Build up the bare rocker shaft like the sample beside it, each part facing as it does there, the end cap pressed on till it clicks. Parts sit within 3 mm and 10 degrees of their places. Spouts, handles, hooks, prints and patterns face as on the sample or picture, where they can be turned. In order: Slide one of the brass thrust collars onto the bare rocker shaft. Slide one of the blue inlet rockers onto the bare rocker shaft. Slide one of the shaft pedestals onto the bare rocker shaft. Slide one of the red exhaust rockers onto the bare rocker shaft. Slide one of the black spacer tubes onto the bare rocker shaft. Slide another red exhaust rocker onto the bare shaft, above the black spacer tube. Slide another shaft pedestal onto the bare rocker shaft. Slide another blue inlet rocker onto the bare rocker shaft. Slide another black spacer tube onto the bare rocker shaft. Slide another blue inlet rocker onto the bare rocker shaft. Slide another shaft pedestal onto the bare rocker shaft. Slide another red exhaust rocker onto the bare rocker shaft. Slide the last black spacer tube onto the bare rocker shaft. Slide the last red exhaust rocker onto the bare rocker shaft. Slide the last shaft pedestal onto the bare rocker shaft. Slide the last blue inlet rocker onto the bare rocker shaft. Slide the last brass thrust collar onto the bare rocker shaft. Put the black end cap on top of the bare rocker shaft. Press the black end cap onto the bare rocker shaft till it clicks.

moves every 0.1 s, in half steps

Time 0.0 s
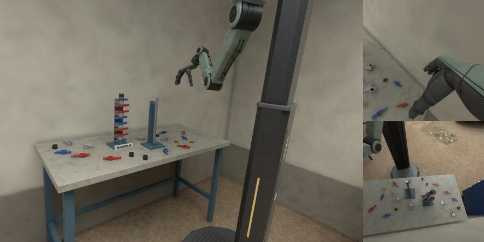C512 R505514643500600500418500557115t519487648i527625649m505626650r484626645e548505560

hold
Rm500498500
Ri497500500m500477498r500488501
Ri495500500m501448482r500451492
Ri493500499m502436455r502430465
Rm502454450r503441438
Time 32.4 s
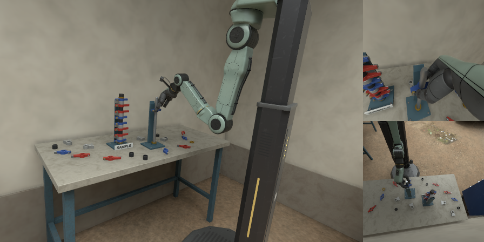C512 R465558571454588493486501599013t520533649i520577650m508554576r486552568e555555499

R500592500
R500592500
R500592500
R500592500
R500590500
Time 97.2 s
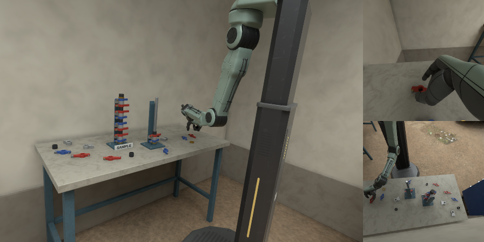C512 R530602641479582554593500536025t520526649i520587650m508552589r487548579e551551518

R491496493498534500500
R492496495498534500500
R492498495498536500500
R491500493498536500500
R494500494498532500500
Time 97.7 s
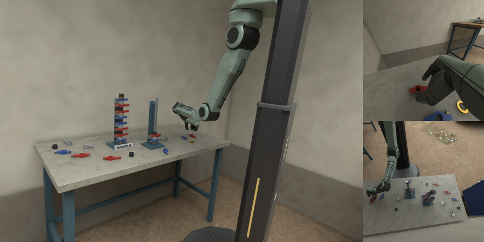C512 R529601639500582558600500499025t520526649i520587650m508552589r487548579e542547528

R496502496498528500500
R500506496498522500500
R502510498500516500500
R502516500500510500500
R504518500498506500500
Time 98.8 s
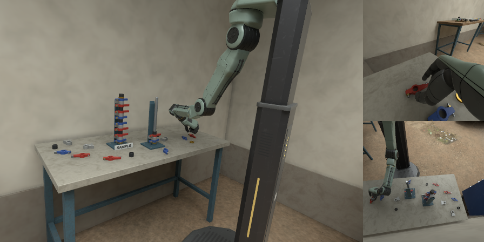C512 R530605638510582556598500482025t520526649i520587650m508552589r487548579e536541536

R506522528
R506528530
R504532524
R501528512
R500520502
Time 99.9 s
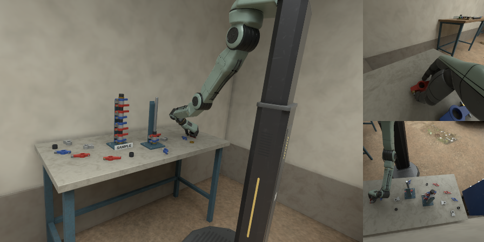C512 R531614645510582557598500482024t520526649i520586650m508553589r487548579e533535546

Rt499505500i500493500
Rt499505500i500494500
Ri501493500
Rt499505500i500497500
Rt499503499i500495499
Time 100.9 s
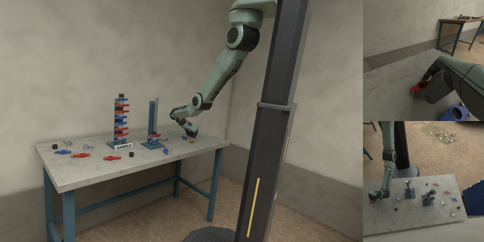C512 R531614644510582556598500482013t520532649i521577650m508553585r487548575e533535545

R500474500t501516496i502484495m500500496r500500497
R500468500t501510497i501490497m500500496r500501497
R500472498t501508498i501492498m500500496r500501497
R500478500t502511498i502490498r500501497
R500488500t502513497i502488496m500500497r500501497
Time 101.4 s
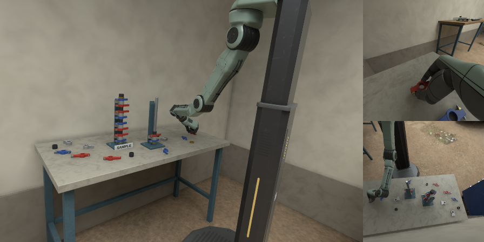C512 R531607644510582556598500482014t519532648i521577650m508553579r487549570e535538542

Rt502515497i502486496m500501497
Rt502516496i502483495r500501498
Rt502518495i502482494r500502499
R498496498500498500500t503519495i503481494
R489484489500490500500
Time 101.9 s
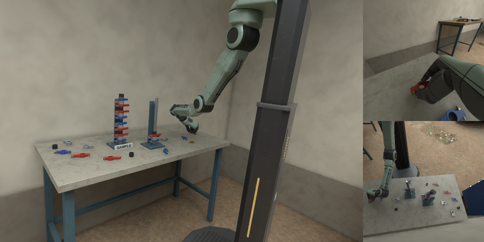C512 R531606644510582556599500483014t520533648i521577650m508554576r487552567e535538542

R480470475500482500500
R476458468500478500500
R473452464502476500500
R471450462502472500500
R469448460500468500500
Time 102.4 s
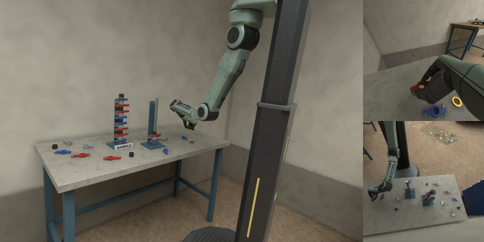C512 R523595636497582557600500505014t520533648i521577650m508554576r487552567e541547526

R465442456500466500500
R463438453502464500500
R461436453502464500500
R461436453500464500500
R461436455500464500500
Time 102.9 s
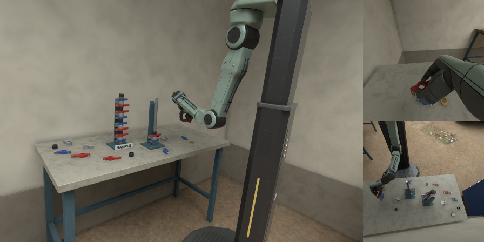C512 R512578623478582553593500538014t520533648i521577650m508554576r487552567e549553511

R461436455500464500500
R461436455500464500500
R461436455500464500500
R461436455500462502500
R459436455500462502500
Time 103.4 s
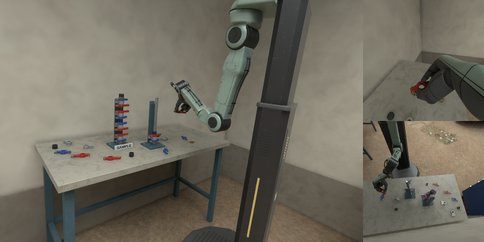C512 R500560609461582542574500568014t520533648i521577650m508554576r487552567e553554504

R459436455500464500500
R459438455500464500500
R459438455500462502500
R459438455500462502500
R459440455498464500500
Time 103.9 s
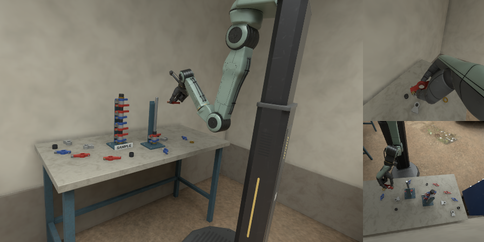C512 R488543596449582527546499589014t520533648i521577650m508554576r487552567e552554504

R455444455498462500500
R453448453500462502500
R452450451500464502500
R452456451498464500500
R452468451498464500500
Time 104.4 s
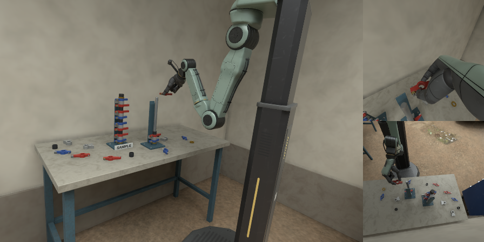C512 R475528581443582508512499599014t520533648i521577650m508554576r487552567e545552510

R455482453498468500500
R459494459498474502500
R470504468498482502500
R483514481500490500500
R491518493500494500500
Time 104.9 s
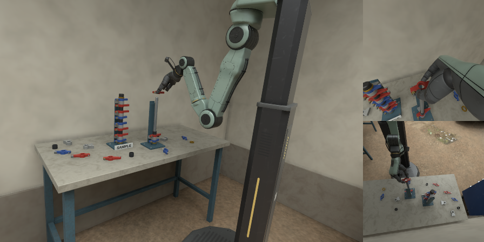C512 R465528571443582495491500600014t520533648i521577650m508554576r487552567e543552510

R498514498
R500508502
R500504502
hold
hold
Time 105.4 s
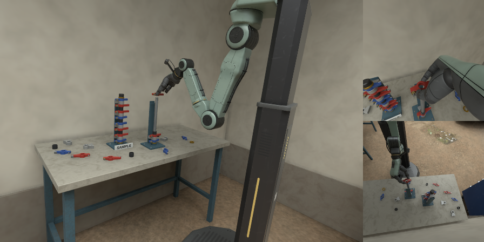C512 R465530571443582494490500599014t520533648i521577650m508554576r487552567e545553508

R502510498
R502520498500502500500
R502522500
R500522500
R500526500
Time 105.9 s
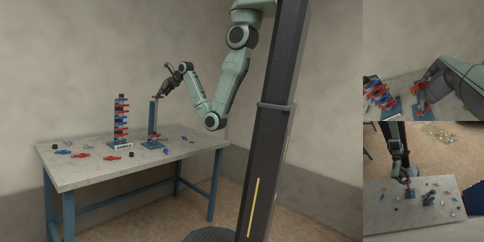C512 R465535571443582495491500600014t520533648i521577650m508554576r487552567e548554505

R500530500
R500546500
R500564500
R500580500
R502588500
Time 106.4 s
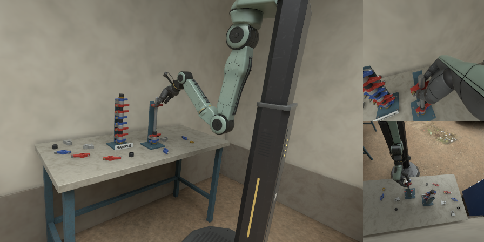C512 R465550571443582494490500600014t520533648i521577650m508554576r487552567e557555498

R502592500
R500592500
R500592500
R500590500
R500580500
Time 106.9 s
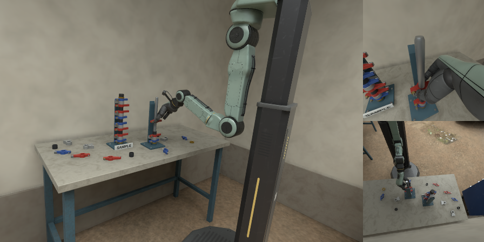C512 R465576571443582494490500600014t520533648i521577650m508554576r487552567e566556489

R500568500
R500548500
R502530500
R500516500t504519495i503482495
hold
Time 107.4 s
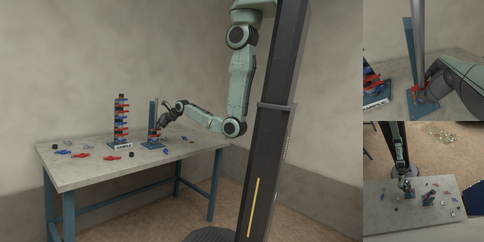C512 R465588571443582495491500600014t521533648i521577650m508554576r487552567e568555488

hold
hold
Rt502515496i502486496
Rt501505499i501495499
Rt500499500i500501500
hold
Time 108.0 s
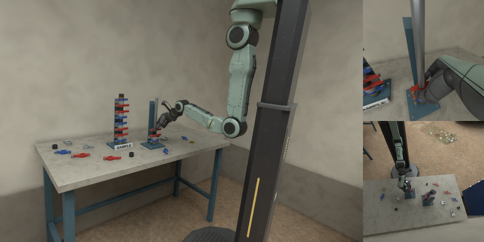C512 R465588571443582495491500600015t521531649i521578650m508554576r487552567e568555488

Rt500499500i500501500
hold
Rt501497500i500503500
Rt500494500i499508499m500499504r500498503
Rt499493500m500499507r500497507
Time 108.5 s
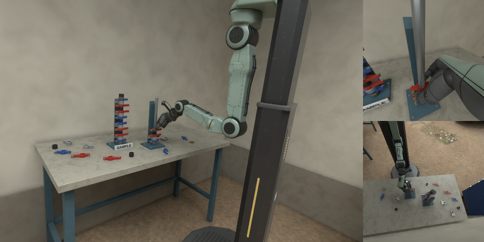C512 R465588571443582495491500600023t521527649i520584650m508553578r487551569e568555488

Rt499497500i499504500m500500507r500497508
R502496500t499501500m500500507r500499507
R502480500i500499500m500500507r500500505
R504462502m500500503
R513456509500492500500m499500503r500500502
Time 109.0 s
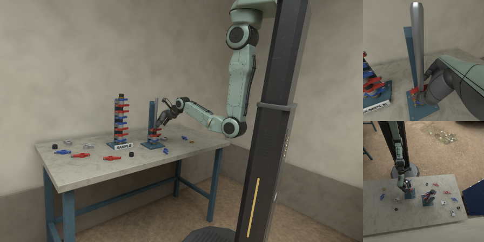C512 R466584571443582495491500600024t520526649i520586650m508553588r487549578e568556488

R523462516500484502500t500498500i500502500
R538482527498478502500m500500502
R549500537498472500500
R553512540500468502500
R555522540500468502500
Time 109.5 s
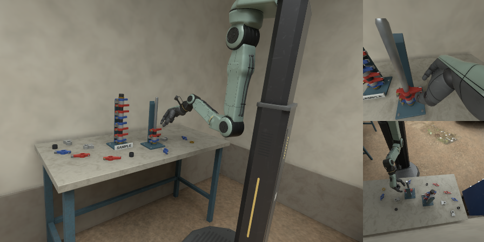C512 R478581579445581479465500594027t520524649i520588650m508553589r487549579e565556489

R553528542500466502500
R547530547500464500500
R538534553500464500500
R524534558498464500500
R510530559498466500500
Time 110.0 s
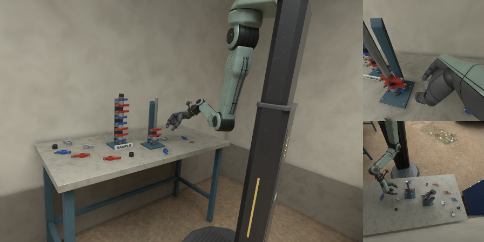C512 R489590592454580461436500577027t520524649i520588650m508553589r487549579e559554508

R500526558500468500500
R492524555500472500500
R488522551500476500500
R485520547500478500500
R485522543500480500500
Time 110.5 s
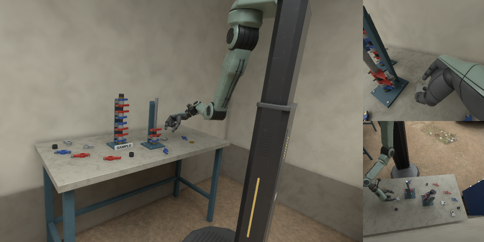C512 R487596606464579449418500558027t520524649i520588650m508553589r487549579e554546535

R484524535502484500500
R484526529502488500500
R486526523500490500500
R489524515500494498500
R490522507502498498500
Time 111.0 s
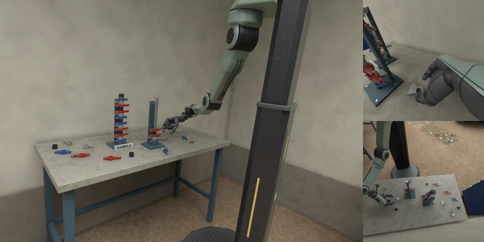C512 R483603613470578446413500549027t520524649i520588650m508553589r487549579e549534552

R494516500
R498508498
hold
hold
R493512486
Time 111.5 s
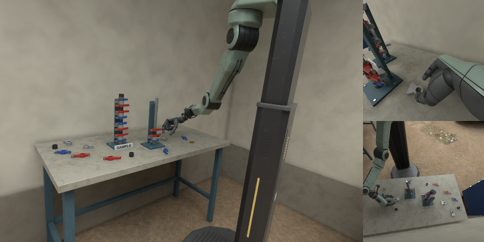C512 R483605612470579447413500549027t520524649i520588650m508553589r487549579e548534553

R486522473
R484530471
R486530479
R493528488
R500522496
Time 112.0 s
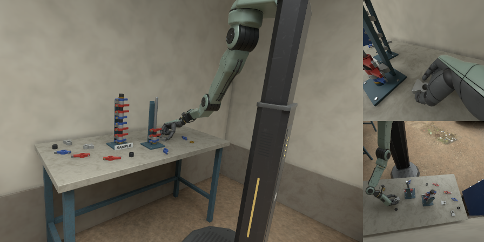C512 R480613607470579446413500549027t520524649i520588650m508553589r487549579e547536550

R502512500
hold
hold
Rt500502500i500499500
Rt500505500i500496500
hold
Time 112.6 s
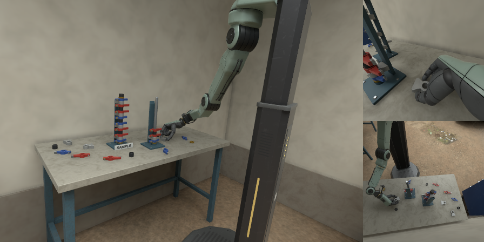C512 R480614607470579446413500549023t520527649i520586650m508553589r487549579e547535551

Rt500505500i500496500
Rt499504500i500496500
Rt499504500i500496500
Rt499504500i500496500
Rt500504500i500495500
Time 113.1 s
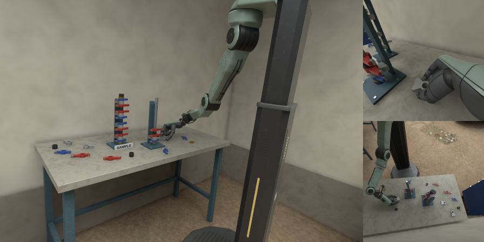C512 R480614607470579446413500549014t519533649i520580650m508553589r487549579e547535551

Rt500504500i500495500
Rt500499500i500499500
Rt501508498i501492498m500500499r500500499
Rt502517495i503484495m500499496r500500496
R500498500t503523493i504479493
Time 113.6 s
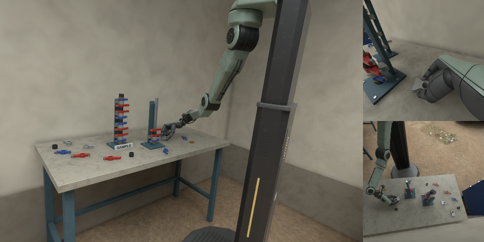C512 R480614607470579446413500549010t519536648i521577650m508552587r487549577e547535551

R500492500m500500496r500500496
R500486500t502522493i503479493m500500496r500500497
R500478500m500500496r500500497
R500472498m500500496r500501497
R500472498
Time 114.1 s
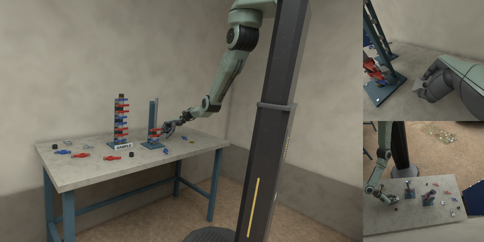C512 R480608607470579447413500549009t519537648i521577650m508552581r487549572e547537548

R500478500t503521493m500500496r500501497
R500488500
Rm500501497r500501497
hold
hold
R500498500
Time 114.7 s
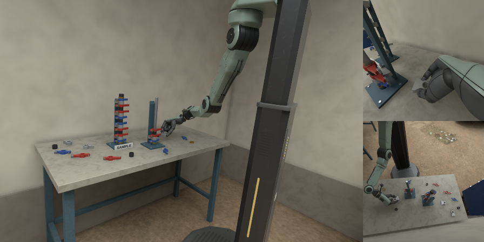C512 R480606607470579447413500549009t519537648i521577650m508553577r487551568e548538547

R500490500e500490502
R500476500e500474502
R500460500e500462502
R500450500e500458500
R500446498e500460498
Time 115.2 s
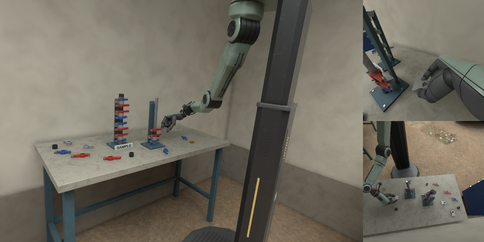C512 R480596607470579447413500549009t519537648i521577650m508553577r487551568e548531547

R500452498t504521494m500501499r500501499e500458500
R500458500e500456502
R500458502e500456504
R500460500e500456504
R500472500e498454506
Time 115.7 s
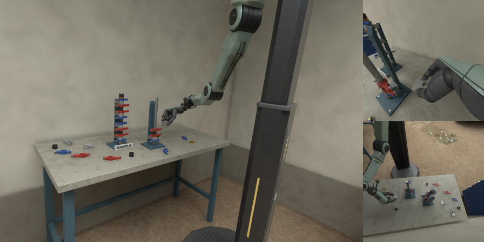C512 R480585607470579446413500549010t520537648i521577650m508554576r487552567e548519547

R500488500
hold
hold
hold
hold
